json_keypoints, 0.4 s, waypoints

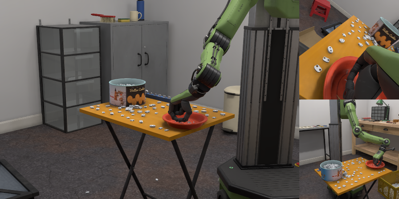R 350 -541 15, -3 -3 -100, -75 -66 4, 0, tips 17 40 106, 19 52 108, 7 44 67, -10 42 59. Base. Camera 1707 -795 444, -97 10 -24, 10 99 1
{"arm": {"points": [353.6, -537.3, 135.3, 357.2, -534.3, 14.9, 342.3, -547.6, 15.8], "thumb": [17.4, 39.7, 106.1], "index": [19.1, 51.9, 107.6], "middle": [6.6, 43.6, 67.1], "ring": [-10.0, 42.0, 58.9]}, "base": [0.0, 0.0, 0.000]}

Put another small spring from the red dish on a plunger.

{"arm": {"points": [353.2, -536.5, 230.5, 357.0, -533.5, 110.2, 341.6, -547.1, 111.1], "thumb": [17.5, 42.4, 105.0], "index": [19.5, 49.1, 105.9], "middle": [6.5, 43.5, 67.4], "ring": [-10.0, 42.0, 58.7]}}
